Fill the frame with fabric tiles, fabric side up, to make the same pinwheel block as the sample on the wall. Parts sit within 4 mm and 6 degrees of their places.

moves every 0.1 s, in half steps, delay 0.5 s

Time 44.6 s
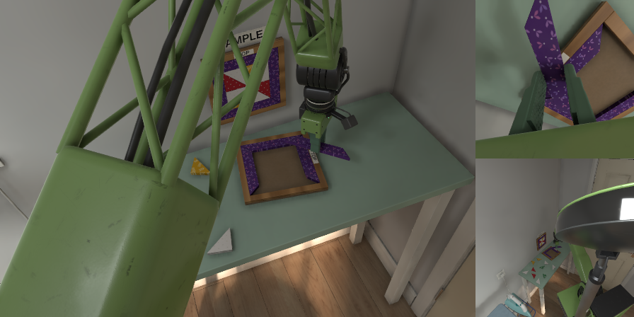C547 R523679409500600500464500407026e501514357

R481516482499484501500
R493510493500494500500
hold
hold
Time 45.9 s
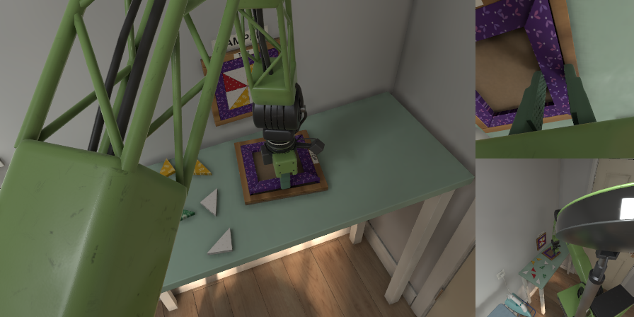C547 R505686393504600500513500401026e491513361

R499506499500500508500
hold
R499502499
hold
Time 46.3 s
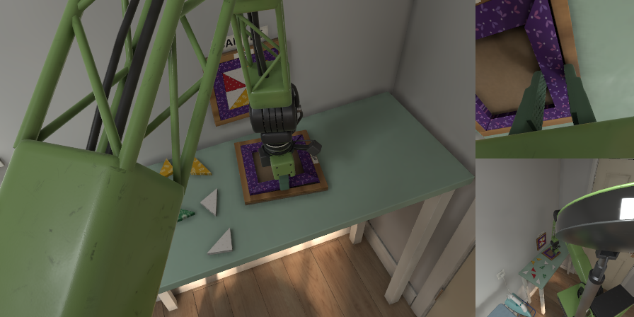C547 R504687393505600500513500401026e491514361

hold
R500500500
R500500500500500500510
R500500500500500500505
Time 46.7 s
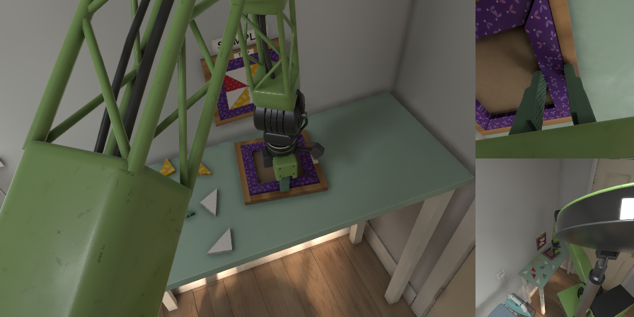C547 R504688393500600500513500401026e493515361

hold
hold
R500496500
R500478500500496500500
R500458500500488500521
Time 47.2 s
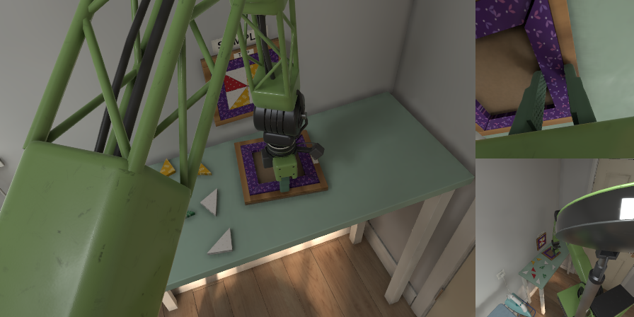C547 R504689393500600500513500401033e493515361

R500450500500468500500
R500452500500450500500
R501464501500454500500
R500478500500468500500
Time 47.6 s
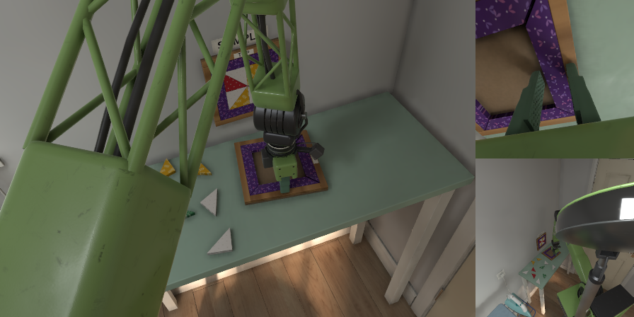C547 R504688393500600500513500401031e493513360

R500492500499484501500
hold
hold
hold
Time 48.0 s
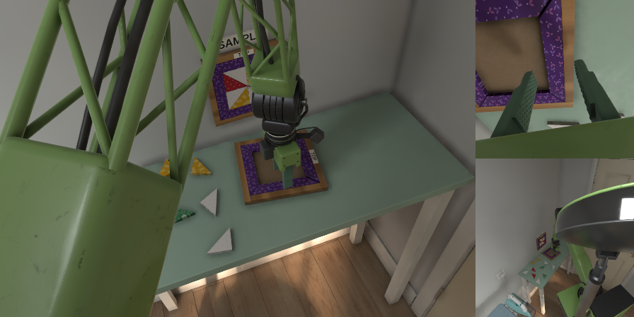C547 R504677393500600501539501408052e491505355

B497498504
B487492516
B475484532
R500496497501500499500 B463477546
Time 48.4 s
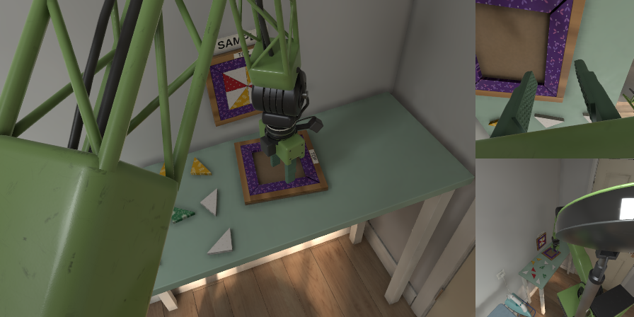C547 R504675393499600500549500413052e491504355

B455473554
R499500499 B451473558
B452478556
B458483548
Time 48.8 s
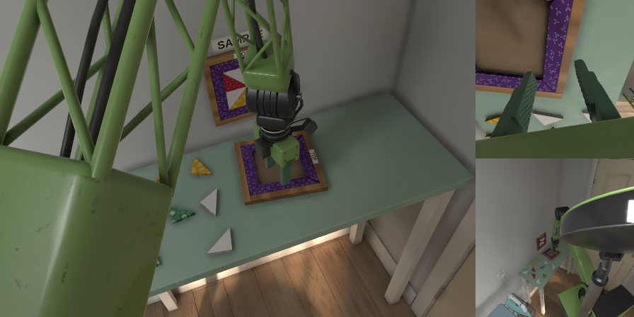C547 R496676390499600500553500415052e485504351

B469488536
B483494520
hold
hold
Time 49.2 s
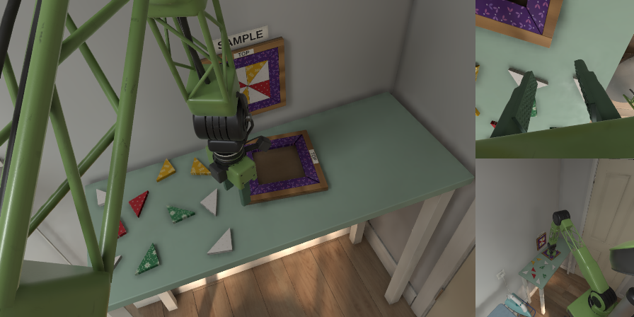C547 R469675374500600500567500426052e465504334

hold
hold
hold
hold
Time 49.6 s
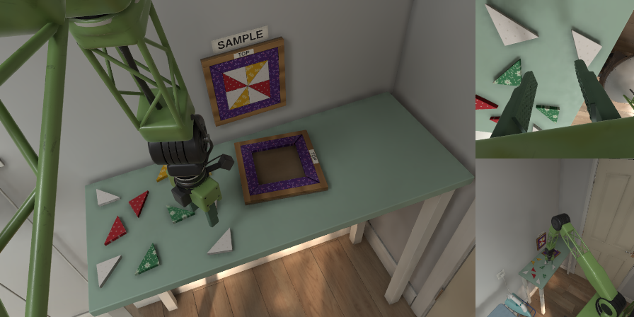C547 R458675366500600500572500431052e456504326

R496504499
R489508497500498500500
R467512488500494500500
R442512480500490500500
R412508471500486500500
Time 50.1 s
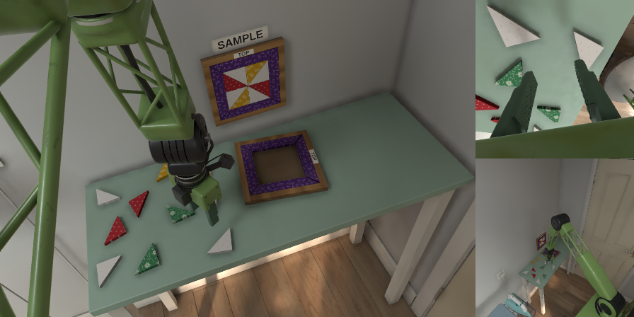C547 R458676366500600500572500431052e456504326

R392502462500484500500
R382500458500482500500
R380500460500480500500
R382504458500480500500
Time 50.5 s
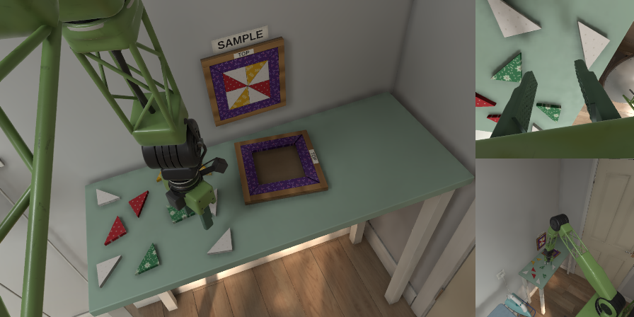C547 R451678364500600500575500434052e451505327

R385510461500482500500
R398518465500484500500
R415526470499486501500
R440524478499490501500
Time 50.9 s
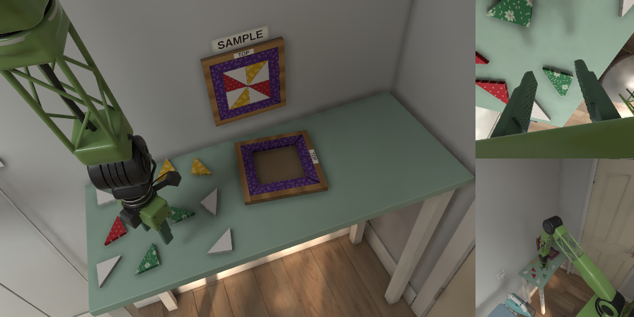C547 R425678355500600500583500445052e430504325

R464520488
R486510495500498500500
R496504499
R500500500
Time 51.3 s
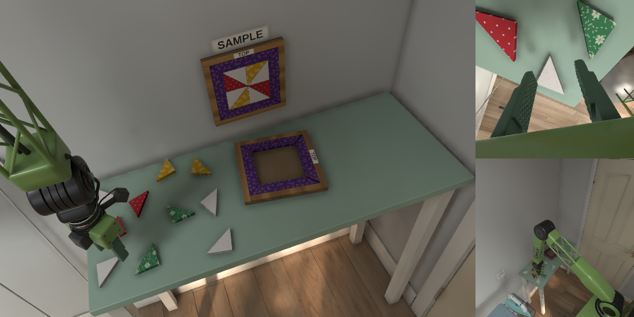C547 R402682348500600500590500456052e410506322

hold
hold
hold
hold
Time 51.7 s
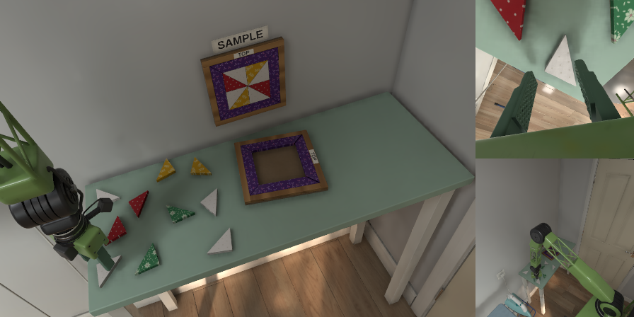C547 R398685346500600500591500458052e405509322

R501500501
hold
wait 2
R501506496
R503512491
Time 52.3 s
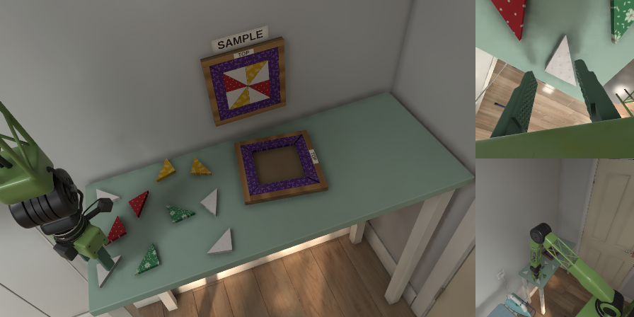C547 R398685346500600500591500458052e405509322

R503520494
R500524497
R500522500
R500514500500500500460
R500504500500500500460
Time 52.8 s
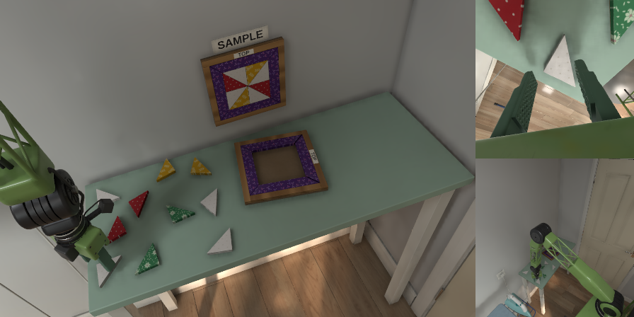C547 R398686345500600500591500458052e405510323

R500500500500498500460
R500500500500498500490
R500500500500500500490
R500500500500500500490
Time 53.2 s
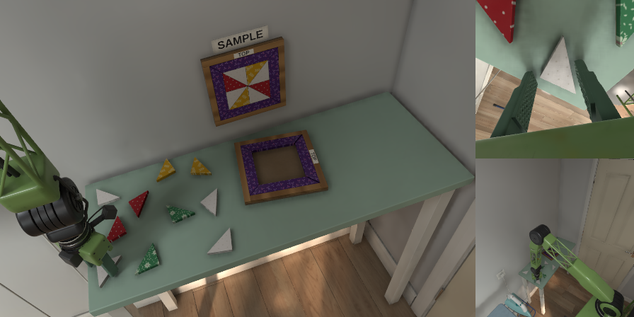C547 R398690345500600500591500458049e405514325

R500496500
R504478501500502500500
R509458505500506500500
R526450519500514500500
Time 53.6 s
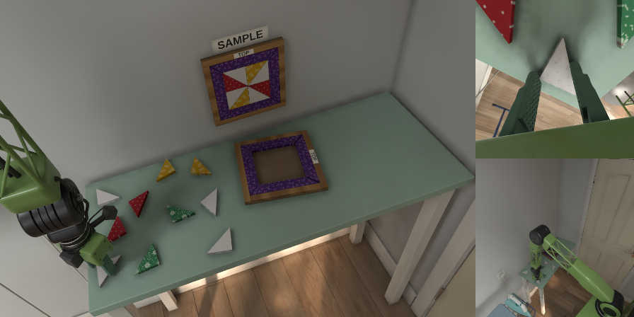C547 R398691345500600500591500459040e405514325

R543454536500522500500
R567464554500534500500
R585478565500544500500
R590490573500548500500
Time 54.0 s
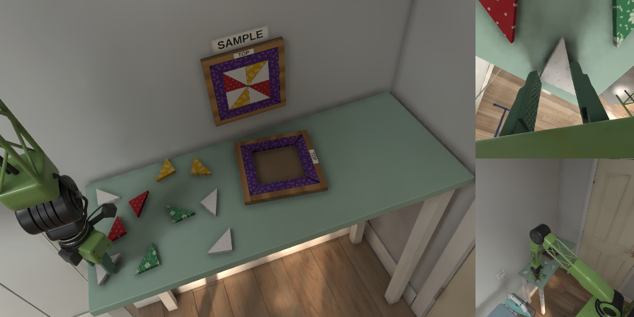C547 R399686345500600500590500457039e406509323

R589496572500548500500
R590500570500546500500
R592502572500546500500
R590502570501548499500
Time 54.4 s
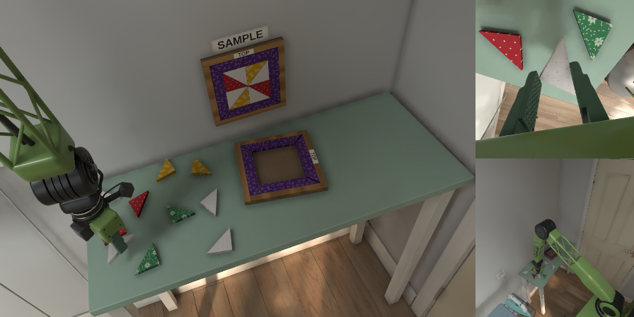C547 R413678356500600500577500436039e420504323

R589500572501548499500
R589500572501546499500
R590502570500546500500
R589500572501548501500
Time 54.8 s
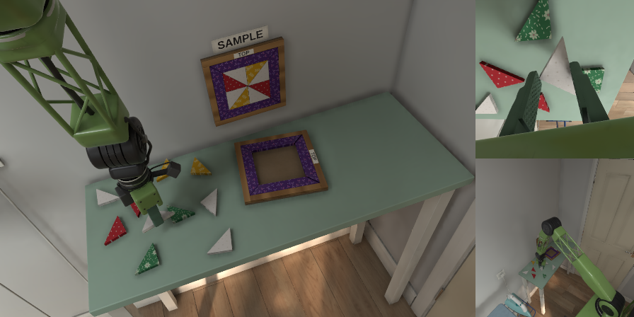C547 R434677372499600499548500412039e438508328

R589498572503548500500
R590500570501546499500
R590502570500546500500
R589506572500548500500
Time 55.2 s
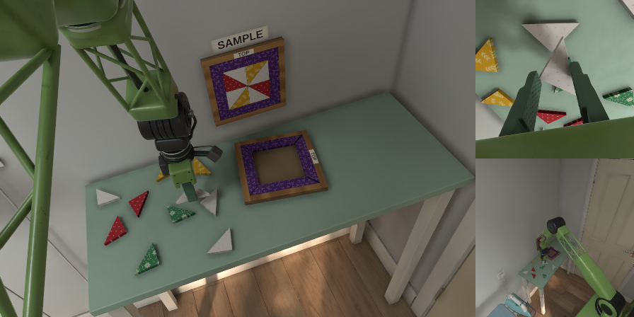C547 R454677388500600499514499401039e453514332

R588512570501546499500
R580520564501542499500
R569526555501536499500
R550526540501526499500
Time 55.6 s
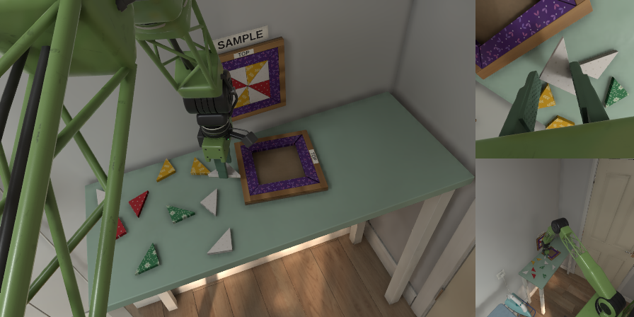C547 R474677404499600500477500403039e467522335

R532522528503518500500
R519514515501510501500
R510508507500504500500
hold
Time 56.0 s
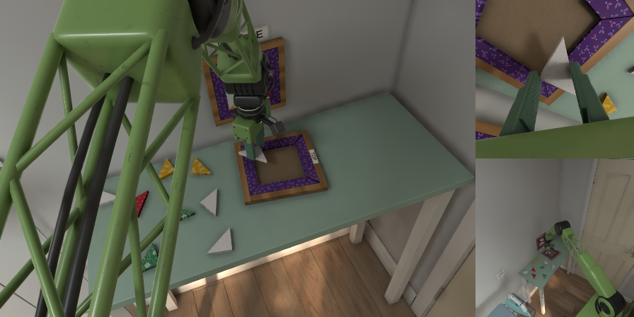C547 R492681418500600499447500415039e478535339

hold
hold
R500502500
hold
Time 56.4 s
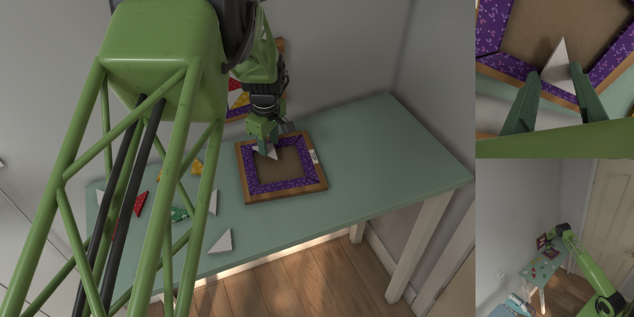C547 R497685422500600500439500421039e481541341

hold
R497506500
R496512499
R497514500
R500510500
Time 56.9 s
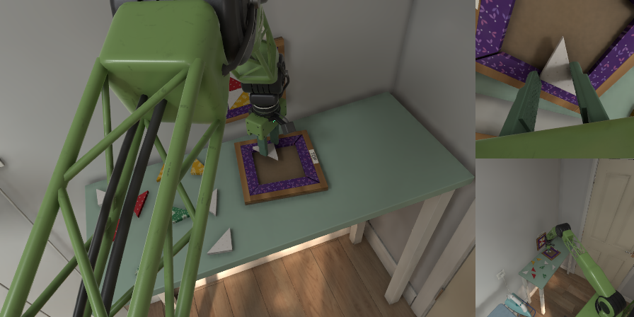C547 R497685422500600500439500421039e481541341

R499506501
R496504501
hold
hold
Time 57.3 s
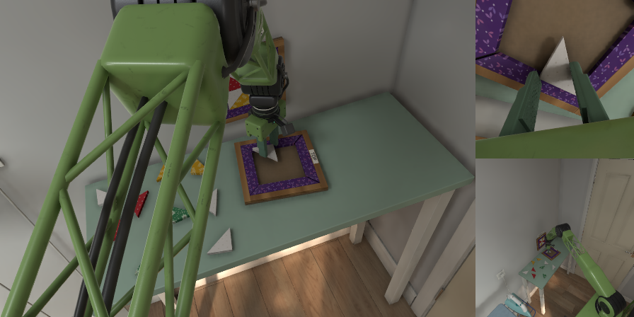C547 R497687422500600500439500421039e481543341

hold
R500500500500502500510
R500500500500502500505
hold
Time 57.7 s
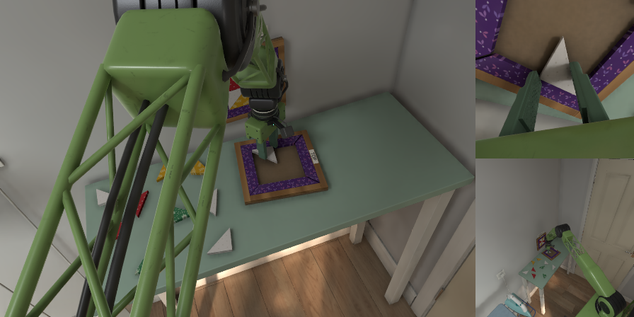C547 R496688422500600500439500421039e481544342

hold
R500492500
R496478499
R479466496500502500508
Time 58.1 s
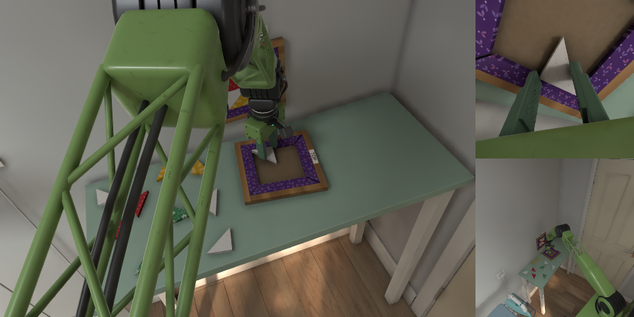C547 R496688422500600500438500421045e481544342

R452464492500506500500
R421470487500512500500
R394478484500516500500
R381492480500518500500
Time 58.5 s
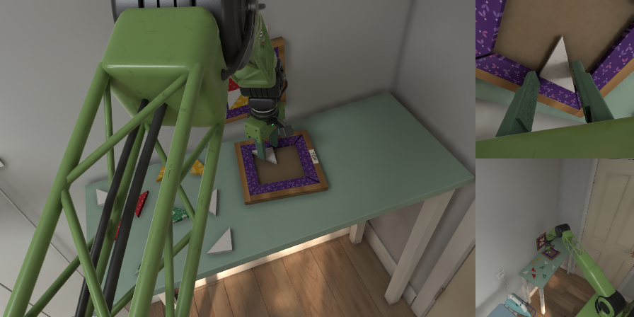C547 R496686422500600500438500421045e480542341

R377504478499518501500
R384512480499516501500
R399520484500514500500
R423522487500512500500
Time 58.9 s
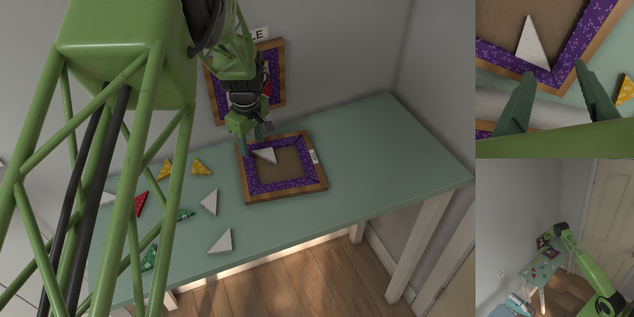C547 R479679420500600501432500427053e469533340

R452520492499508501500
R474514495
hold
R499500499500500500500
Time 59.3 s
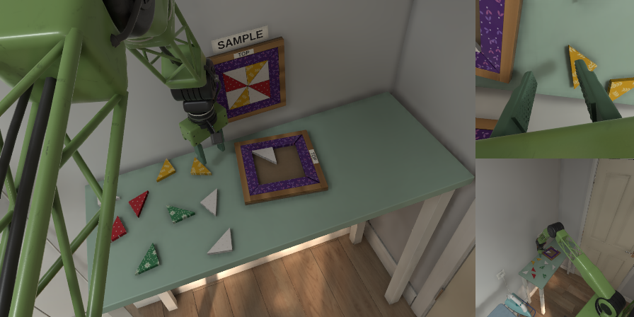C547 R454681415500600500423500436053e453531340

hold
hold
R501516499
R500532497
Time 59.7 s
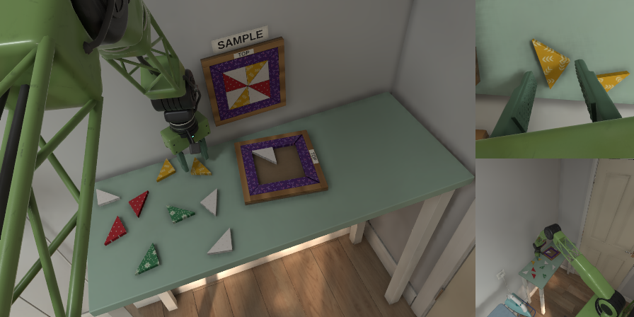C547 R447685414500600500421500439053e448533341

R500530497
R500518500
R500508500
hold
R500500500500500500460
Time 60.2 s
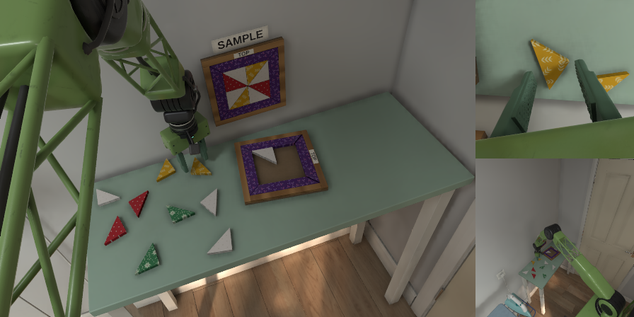C547 R447687414500600500421500439053e448535341

R500498500500500500460
R500500500500500500460
hold
hold
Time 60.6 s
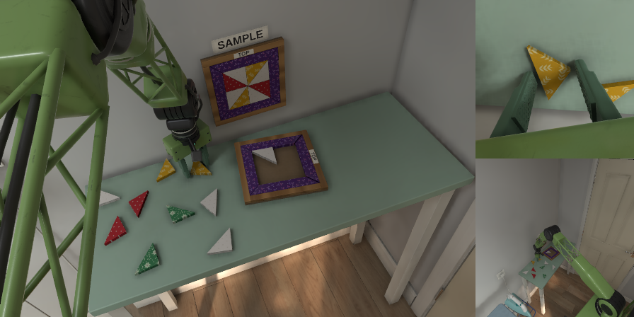C547 R447691414500600500421500439053e448537342

hold
R500500500500500500460
R500500500500500500460
hold
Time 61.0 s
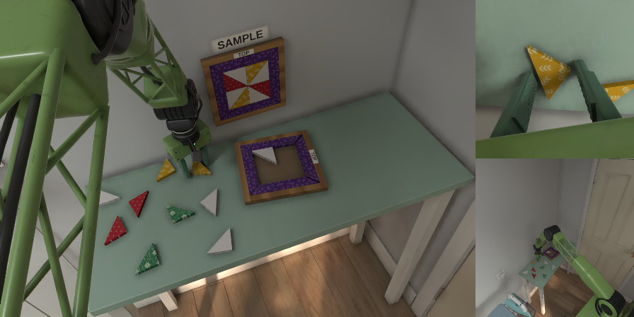C547 R447690414500600500421500439053e448537342

hold
R501496499
R504482499
R510464501500498500500
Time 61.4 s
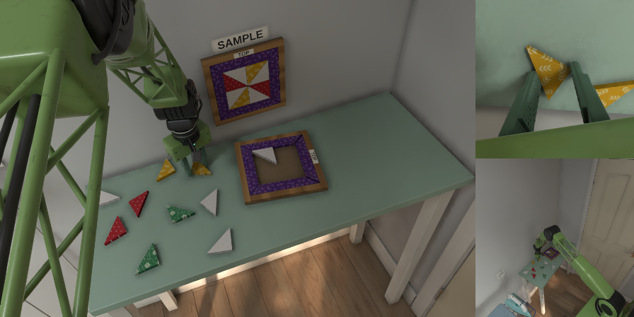C547 R447691414500600500421500439040e448537342

R528456499500494500500
R551458499500492500500
R578468500500488500500
R595482500500484500500
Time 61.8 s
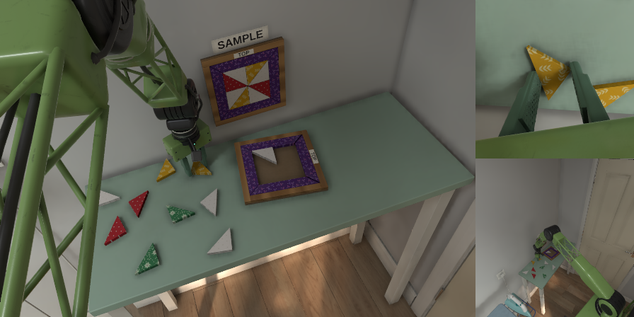C547 R447689414500600500421500439040e448535342

R603496499500484500500
R603504499500484500500
R592514500500484500500
R579520499501486499500
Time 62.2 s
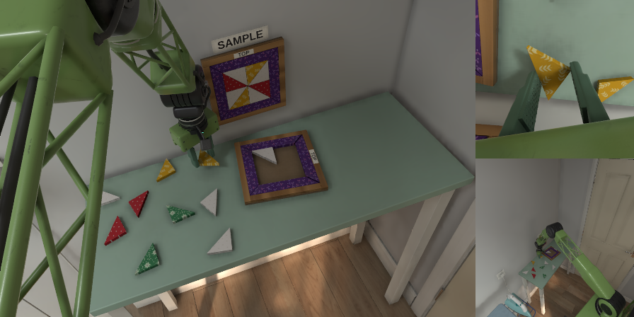C547 R458680413500600500425500434040e456529339

R559520499500490497500
R540518499499494499500
R521512501500496500500
R510506501
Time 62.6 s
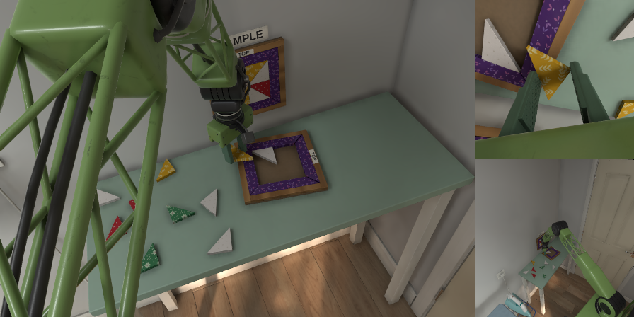C547 R480681413499600500434499425040e471530338

hold
hold
hold
hold
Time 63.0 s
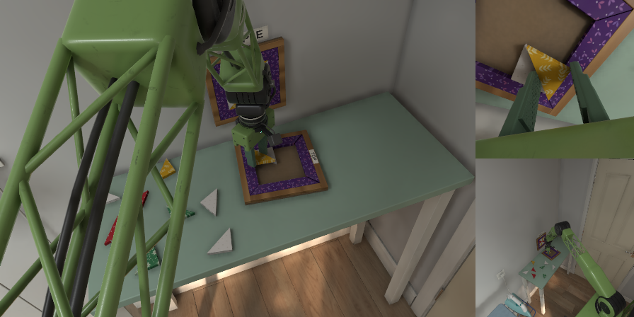C547 R490685413500600500439500421040e477534339

R500506500
R499512499
R500514500
R500512500
R497508503
R495504509
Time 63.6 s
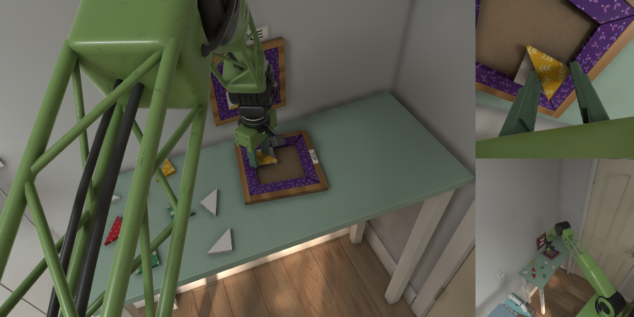C547 R490685413500600500439500421040e478535339

hold
hold
hold
R500500500500500500510
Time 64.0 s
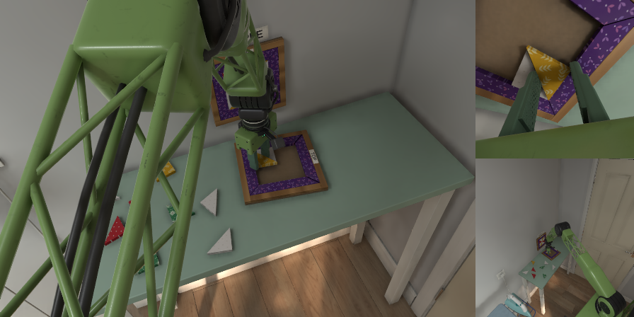C547 R490688413500600500439500421040e478537340

R500500500500500500505
hold
hold
R500498500
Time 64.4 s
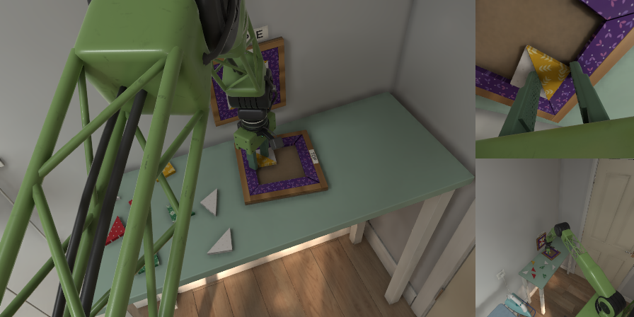C547 R490688414500600500439500421040e477537340

R496482499
R489466497500500500507
R465460494500498500500
R439462488500496500500
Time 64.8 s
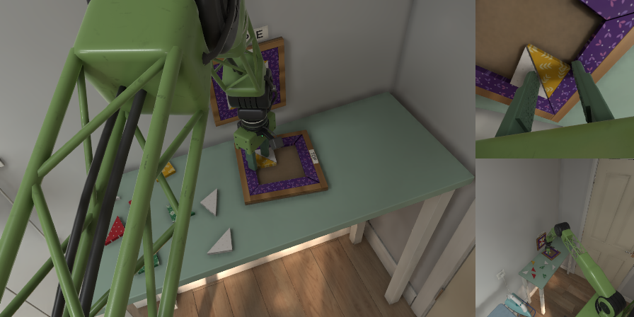C547 R490688414500600500439500421045e477537340

R409470485500494500500
R388482478500492500500
R378492477500492500500
R376496475500494500500
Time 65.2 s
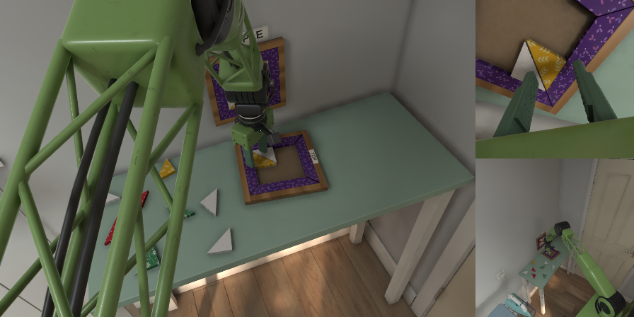C547 R486682413500600500439500421052e474532338

R376500475500494500500
R376500475499492501500
R377500478499492501500
R378500477500494500500
